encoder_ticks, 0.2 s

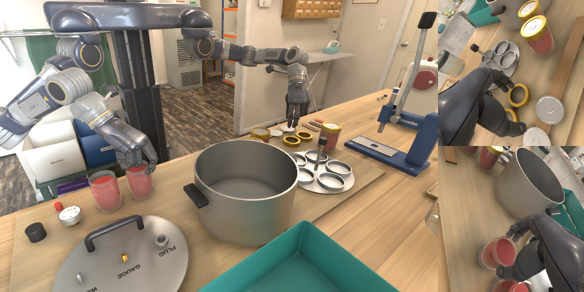R joints 65 59 -73 113 70 -79 -8, 438 -180 100, 0 -1 -100, 70 72 -1, 54, tips 15 10 125, 24 79 125, 6 79 125, -10 40 66, -21 39 59. L joints 91 77 -84 92 100 -68 -41, 434 402 91, -1 1 -100, -79 61 1, 68, tips 15 -5 125, 24 -88 125, 7 -88 126, -10 -40 66, -22 -39 60. Torso joints 592. Base. Camera 966 -279 450, -72 48 -50, 55 83 0
2793,2714,1213,3339,2843,1148,1961,54,15,10,125,24,79,125,6,79,125,-10,40,66,-21,39,59,3082,2919,1095,3099,3184,1275,1579,68,15,-5,125,24,-88,125,7,-88,126,-10,-40,66,-22,-39,60,592,0,0,2048

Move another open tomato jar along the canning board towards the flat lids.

2791,2717,1216,3338,2845,1146,1963,37,16,33,122,23,70,124,6,72,123,-10,40,63,-20,39,56,3168,2888,1046,3200,3141,1313,1620,68,15,-5,125,24,-88,125,7,-88,126,-10,-40,66,-21,-39,60,590,0,0,2048
